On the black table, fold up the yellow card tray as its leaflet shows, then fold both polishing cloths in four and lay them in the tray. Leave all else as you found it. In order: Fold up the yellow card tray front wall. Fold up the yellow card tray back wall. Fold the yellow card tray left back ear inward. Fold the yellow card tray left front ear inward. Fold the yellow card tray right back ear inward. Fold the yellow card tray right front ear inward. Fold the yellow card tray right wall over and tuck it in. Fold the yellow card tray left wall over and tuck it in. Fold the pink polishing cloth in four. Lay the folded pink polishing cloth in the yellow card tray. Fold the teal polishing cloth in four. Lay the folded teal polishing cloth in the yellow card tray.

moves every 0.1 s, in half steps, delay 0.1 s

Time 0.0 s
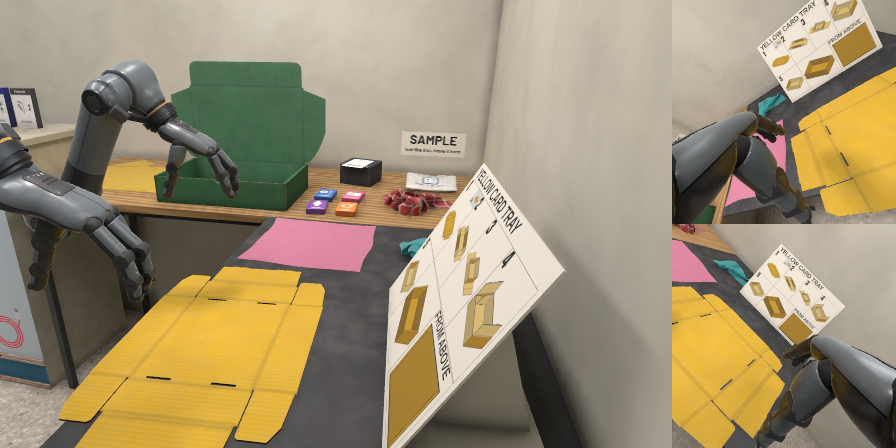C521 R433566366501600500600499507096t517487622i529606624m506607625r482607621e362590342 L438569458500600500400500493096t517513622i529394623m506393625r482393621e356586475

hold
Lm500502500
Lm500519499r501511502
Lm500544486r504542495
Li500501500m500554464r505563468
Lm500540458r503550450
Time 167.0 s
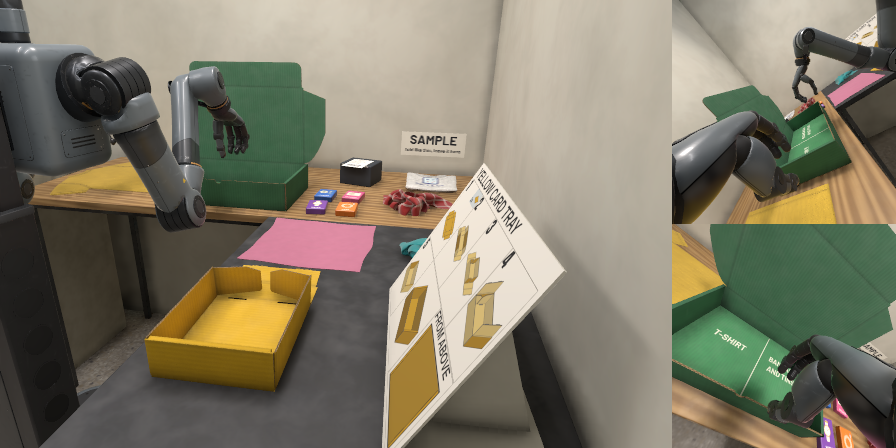C521 R427573575500600500532500595041t517518623i526576625m506576625r485576621e414591494 L335570609547588500412547499033t517478623i526429625m506428624r485428620e287592542

B500500448
L502500501 B500500442
B500500437
B500500432
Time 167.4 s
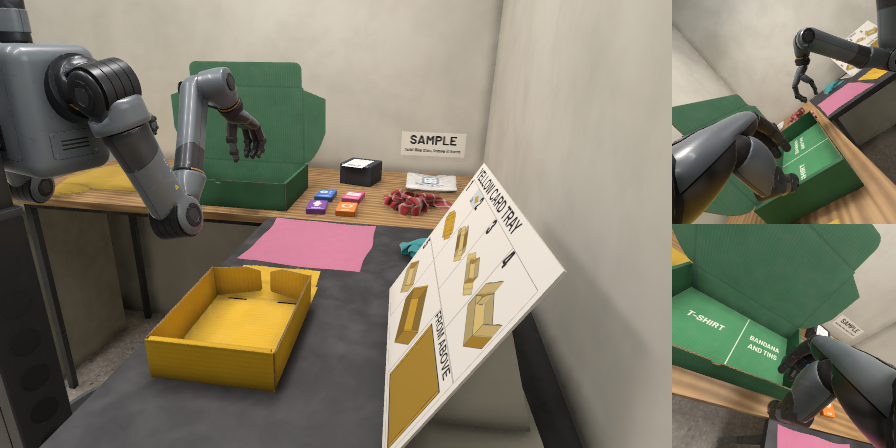C521 R439572561500600500545500589041t517518623i526576625m506576625r485576621e415591485 L353570608547588493413547512033t517478623i526429625m506428624r485428620e295592548

B500500427
R501500498 B500500424
B500500420
B500500418
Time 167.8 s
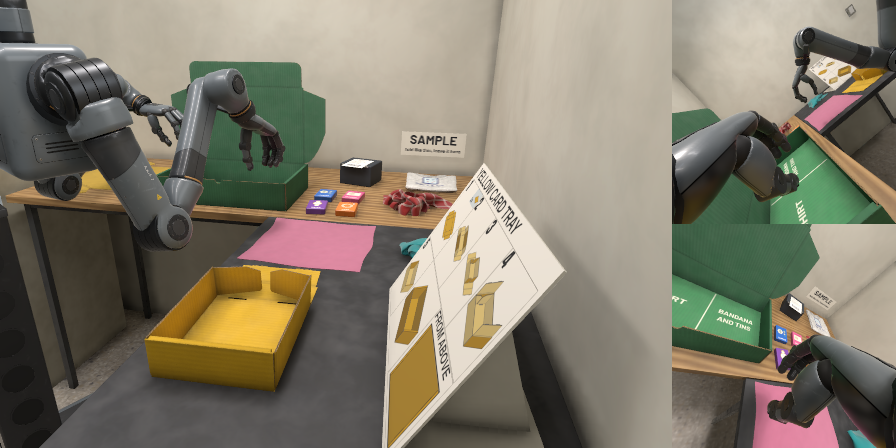C521 R454573537500600500564500577041t517518623i526576625m506576625r485576621e414591468 L380570601544588483417547531033t517478623i526429625m506428624r485428620e310592555

L501500498 B500500416
B500500414
B500500413
L500498500 B500500413
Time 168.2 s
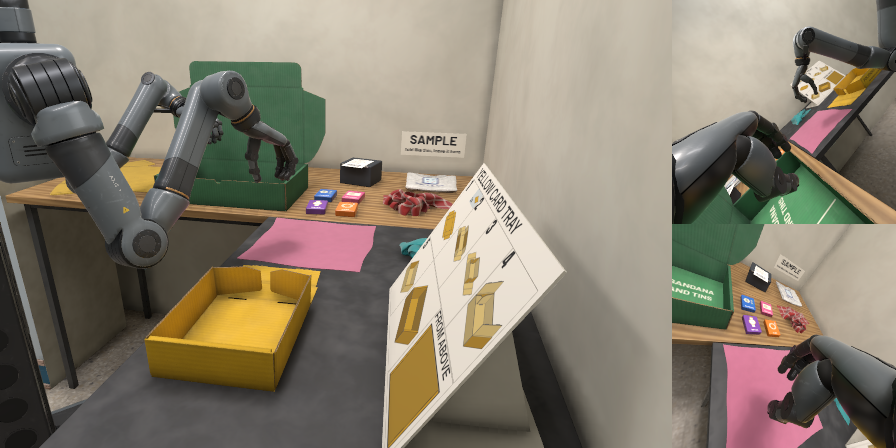C521 R464573502500600500583500556041t517518623i526576625m506576625r485576621e406591445 L411570584538588472429547553033t517478623i526429625m506428624r485428620e333592560

B500500414
B500500416
B500500418
B500500420
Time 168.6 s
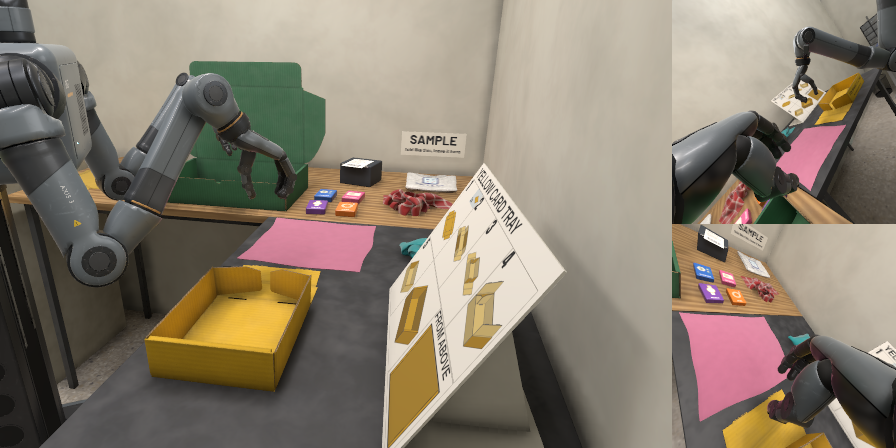C521 R465573469500600500594500534041t517518623i526576625m506576625r485576621e394591429 L434570562529588463444547568033t517478623i526429625m506428624r485428620e353592558

B500500423
B500500428
B500500433
B500500438
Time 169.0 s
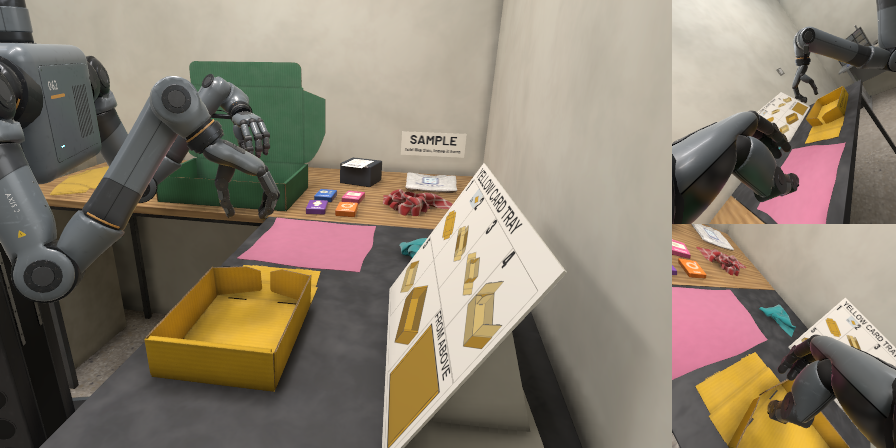C521 R459573442500600500599500513041t517518623i526576625m506576625r485576621e381591418 L449570539521588458460547579033t517478623i526429625m506428624r485428620e369592553

B500500443
B500500449
L499500502 B500500455
R499500502 B500500462
